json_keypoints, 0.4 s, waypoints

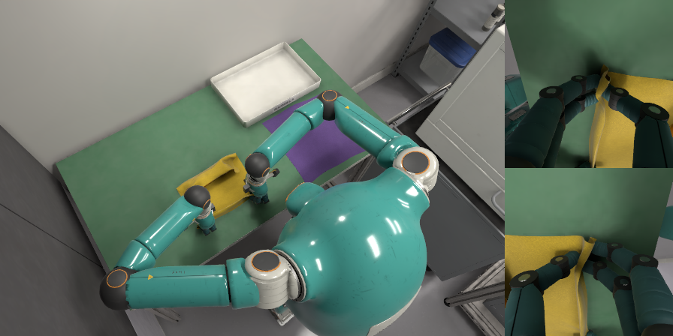R 308 63 15, -1 0 -100, -100 2 1, 4, tips 0 -19 143, 12 9 144, -12 -6 143. L 311 258 16, -3 0 -100, 100 -1 -3, 0, tips 0 21 143, 12 7 143, -12 7 143. Base. Camera -69 371 1201, 36 -27 -89, -57 -82 2
{"right": {"points": [309.3, 63.6, 135.1, 319.4, 63.2, 14.9, 295.8, 63.7, 15.2], "thumb": [0.0, -19.1, 143.1], "index": [11.5, 9.5, 143.7], "middle": [-11.5, -6.2, 143.2]}, "left": {"points": [315.2, 258.2, 135.8, 321.2, 257.9, 15.6, 301.2, 258.1, 16.2], "thumb": [0.0, 20.5, 143.2], "index": [11.5, 6.9, 143.3], "middle": [-11.5, 6.9, 142.9]}, "base": [0.0, 0.0, 0.000]}

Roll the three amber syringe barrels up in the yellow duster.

{"right": {"points": [310.8, 63.8, 138.0, 318.6, 63.5, 17.8, 298.6, 63.9, 18.2], "thumb": [0.0, -13.7, 142.4], "index": [11.5, 6.2, 143.9], "middle": [-11.5, -8.1, 142.3]}, "left": {"points": [315.5, 257.7, 138.8, 321.9, 257.5, 18.5, 301.9, 257.7, 19.1], "thumb": [0.0, 17.7, 142.3], "index": [11.5, 8.0, 143.2], "middle": [-11.5, 7.8, 142.5]}}
